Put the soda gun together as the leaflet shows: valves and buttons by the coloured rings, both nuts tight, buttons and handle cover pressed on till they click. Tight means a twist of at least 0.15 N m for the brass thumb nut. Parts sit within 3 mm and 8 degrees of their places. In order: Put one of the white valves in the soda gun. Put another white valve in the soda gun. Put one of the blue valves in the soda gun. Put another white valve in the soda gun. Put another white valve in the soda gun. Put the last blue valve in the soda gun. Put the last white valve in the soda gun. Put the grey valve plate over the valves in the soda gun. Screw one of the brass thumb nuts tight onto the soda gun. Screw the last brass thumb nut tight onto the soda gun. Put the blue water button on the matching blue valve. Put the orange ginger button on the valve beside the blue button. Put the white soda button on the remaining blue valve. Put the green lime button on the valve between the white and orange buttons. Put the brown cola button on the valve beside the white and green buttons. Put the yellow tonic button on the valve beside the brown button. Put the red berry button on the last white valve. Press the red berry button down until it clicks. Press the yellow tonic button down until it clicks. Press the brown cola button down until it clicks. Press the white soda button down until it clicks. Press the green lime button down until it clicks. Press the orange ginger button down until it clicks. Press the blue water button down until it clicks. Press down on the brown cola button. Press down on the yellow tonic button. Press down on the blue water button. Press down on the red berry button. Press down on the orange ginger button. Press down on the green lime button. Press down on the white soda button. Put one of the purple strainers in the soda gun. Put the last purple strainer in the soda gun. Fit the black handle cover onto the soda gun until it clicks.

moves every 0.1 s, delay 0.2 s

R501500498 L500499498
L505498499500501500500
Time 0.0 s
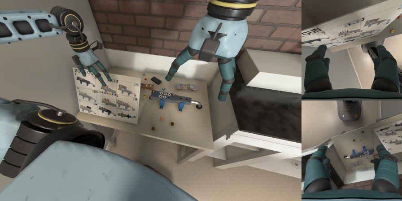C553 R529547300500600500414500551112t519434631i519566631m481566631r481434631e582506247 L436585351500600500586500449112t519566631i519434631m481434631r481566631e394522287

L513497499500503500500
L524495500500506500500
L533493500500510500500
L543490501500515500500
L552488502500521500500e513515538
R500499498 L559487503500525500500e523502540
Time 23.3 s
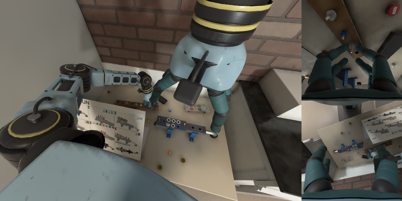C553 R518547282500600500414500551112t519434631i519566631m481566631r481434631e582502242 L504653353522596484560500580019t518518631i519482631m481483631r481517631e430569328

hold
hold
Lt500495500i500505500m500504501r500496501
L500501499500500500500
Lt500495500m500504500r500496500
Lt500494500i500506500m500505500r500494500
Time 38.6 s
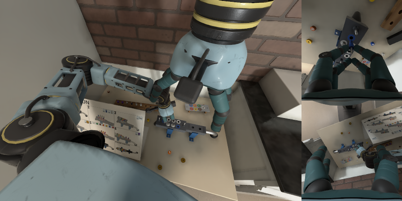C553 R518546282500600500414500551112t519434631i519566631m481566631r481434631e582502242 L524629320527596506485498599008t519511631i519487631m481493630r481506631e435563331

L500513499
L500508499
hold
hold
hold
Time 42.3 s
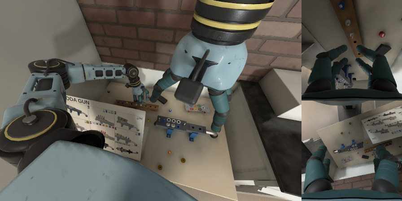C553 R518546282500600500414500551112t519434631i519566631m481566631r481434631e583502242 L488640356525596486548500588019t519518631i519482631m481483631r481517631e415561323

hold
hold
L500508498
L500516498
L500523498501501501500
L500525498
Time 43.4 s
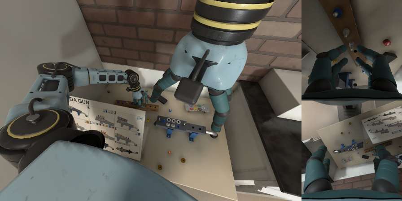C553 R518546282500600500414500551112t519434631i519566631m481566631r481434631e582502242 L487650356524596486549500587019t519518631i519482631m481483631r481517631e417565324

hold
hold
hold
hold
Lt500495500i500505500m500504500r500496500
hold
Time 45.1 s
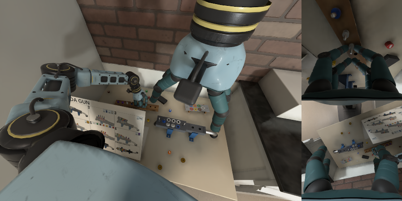C553 R518547282500600500414500551112t519434631i519566631m481566631r481434631e582502242 L487653357523596487549500587010t518512631i519486631m481493631r481507631e419566325

hold
L500493499
L501484499
L504470496500501499500
L510460490500503499500
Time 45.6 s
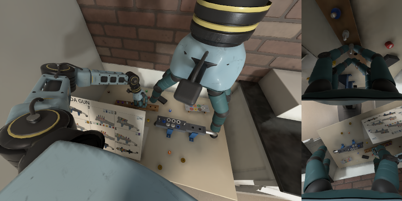C553 R518547282500600500414500551112t519434631i519566631m481566631r481434631e582502242 L487653357523596487549500587008t518511630i519486631m481494630r481506630e419566324

L524458479500507500500
L538460468500511500500
L551466457500515500500
L559472451499517500500e532497517
L563475448499519500500
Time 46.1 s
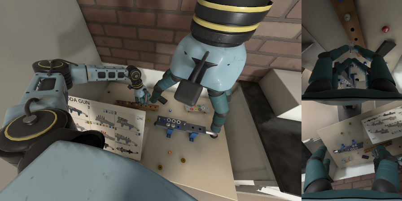C553 R518547282500600500414500551112t519434631i519566631m481566631r481434631e583502242 L493640352523596486554499584008t518511630i519487631m481494630r481506630e417562324

L563477447500520500500
L562478448500519500500
L560479449500518500500
L554482454499515499500
L547484459499512499500
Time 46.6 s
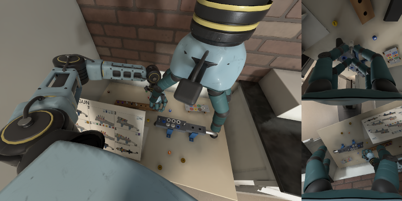C553 R518547282500600500414500551112t519434631i519566631m481566631r481434631e582502242 L516630333519596481573500569008t518511630i519487631m481494630r481506630e432561331

L538487468500508499500
L529490476500505500500
L518493485500503500500e521497501
Le510495501
hold
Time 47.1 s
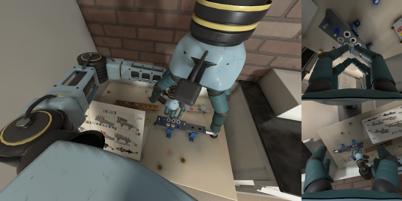C553 R518547282500600500414500551112t519434631i519566631m481566631r481434631e582502242 L532625319516596478582500557008t518511630i519487631m481494630r481506630e449561334

hold
hold
hold
hold
hold
L500509499
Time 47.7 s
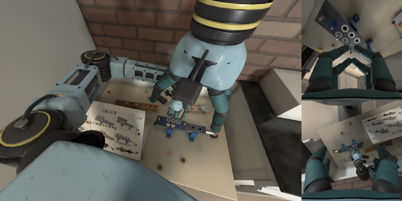C553 R518546282500600500414500551112t519434631i519566631m481566631r481434631e582502242 L536623316515596477583500555008t518511630i519487631m481494630r481506630e452560334

L500518499
L500525499
L500526499
L500524499
L500521499
L500516499
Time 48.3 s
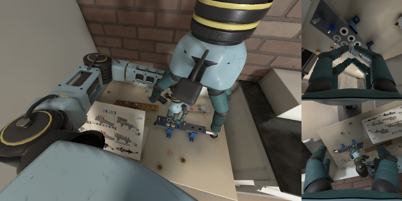C553 R518546282500600500414500551112t519434631i519566631m481566631r481434631e582502242 L536630316515596477583500555008t518511630i519487631m481494630r481506630e453563333

L500512498
L500507499
L500504499
hold
hold
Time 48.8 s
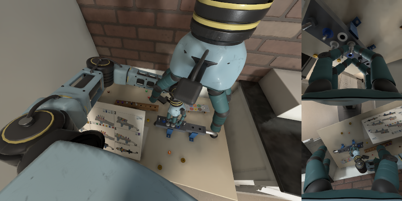C553 R518546282500600500414500551112t519434631i519566631m481566631r481434631e582502242 L536636316515596477583500555008t518511630i519487631m481494630r481506630e453565333

Lt500497499i500506498m500504498r500496498
Lt500499499i500502499m500501499r500499499
L500500499t500501500i500499500m500499500r500501500
Lt500503500i500497500m500497500r500503500
Lt500505500i500495500m500495500r500505500
Lt500506500i500493500m500492500r500508500
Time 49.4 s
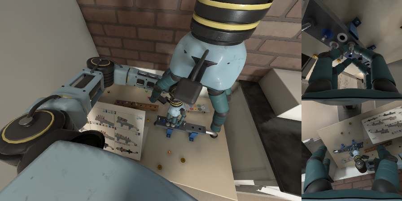C553 R518546282500600500414500551112t519434631i519566631m481566631r481434631e582502242 L536636316515596477583500555009t518512630i519486630m481493630r481507630e453566333

Lt500507501i500493501m500492501r500508501
Li500494501
Lt500501501i500495501
Lt500498500i500495501
Lm500499500r500501500
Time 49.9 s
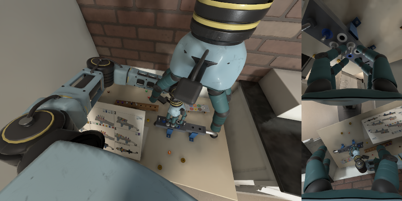C553 R518546282500600500414500551112t519434631i519566631m481566631r481434631e582502242 L536636316515596477583500555024t518520631i519480631m481484631r481516631e453566333

Lm500499500
L500498499r500501500
L500490498i500498501
L499481499
L493470504500499500500i500504500
L483466510500498500500i500506500
L466475522500497500500
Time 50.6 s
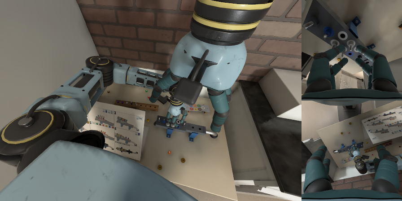C553 R518546282500600500414500551112t519434631i519566631m481566631r481434631e582502242 L536633316515596477583500555025t518518631i519476632m481483631r481517631e453565333

L449490533500495500500
L436506543500493500500
L428516548500492500500
L425521550500491500500
L425523550500491501500
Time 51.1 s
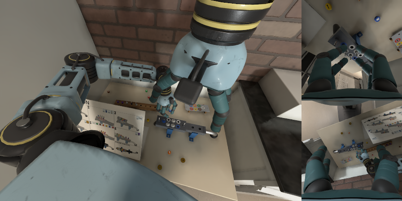C553 R518546282500600500414500551112t519434631i519566631m481566631r481434631e582502242 L520627327517596478580500560020t518518631i519482631m481483631r481518631e438561332

L427522549500491501500
L431521546501492501500e465496482
L439518540501494501500
L448515534501495501500
L460512526
